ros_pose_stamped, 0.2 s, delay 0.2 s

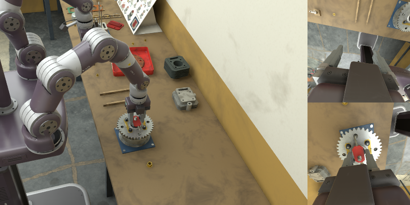R 432 -62 129, 0 1 -100, -100 1 0, 40. L 285 221 311, 1 1 -100, -1 -100 -1, 94. Base. Camera 88 -1007 1199, 29 66 -69, 94 -32 9
right_pose: {position: {x: 0.4320, y: -0.0619, z: 0.1293}, orientation: {x: -0.703, y: 0.711, z: 0.003, w: 0.005}}
right_gripper: {position: 0.0400}
left_pose: {position: {x: 0.2850, y: 0.2211, z: 0.3110}, orientation: {x: -1.000, y: 0.004, z: -0.004, w: 0.003}}
left_gripper: {position: 0.0940}
base: {forward: 0.0000, left: 0.0000, turn_left: 0.000}

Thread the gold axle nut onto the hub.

right_pose: {position: {x: 0.4326, y: -0.0651, z: 0.1590}, orientation: {x: -0.712, y: 0.702, z: 0.003, w: 0.004}}
right_gripper: {position: 0.0320}
left_pose: {position: {x: 0.2848, y: 0.2210, z: 0.3110}, orientation: {x: -1.000, y: 0.004, z: -0.004, w: 0.003}}
base: {forward: 0.0000, left: 0.0002, turn_left: 0.000}
